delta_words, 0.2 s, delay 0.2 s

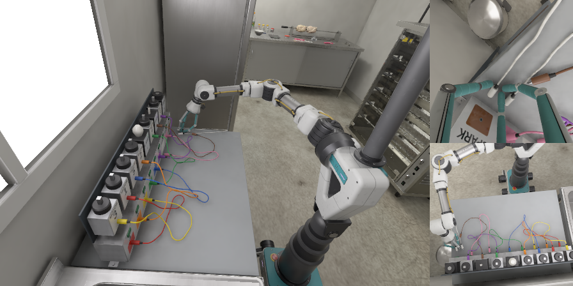R -125 768 1090, -36 93 -11, 26 -1 -97, 17, tips 0 -26 199, 7 5 198, -9 5 200. Base. Camera 781, 6 61 79, 100 -9 0

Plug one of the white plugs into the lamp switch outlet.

R right 1 down 3 away 1 tipaway 0 close 17t500508500i496496502m507495500 B500500500
